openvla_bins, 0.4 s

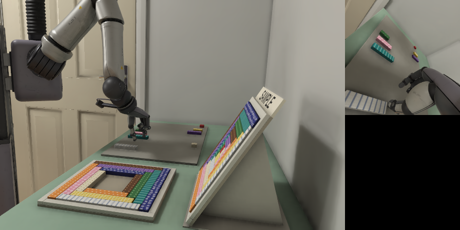R -114 72 930, 6 98 19, 62 -19 76, 19, tips 13 18 105, 13 61 106, 6 37 62, -8 33 56. Base. Camera 302, 3 -98 -19

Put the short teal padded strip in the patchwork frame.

119 118 182 127 75 128 61 128 128 128 128 128 128 128 128 128 128 128 128 128 128 128
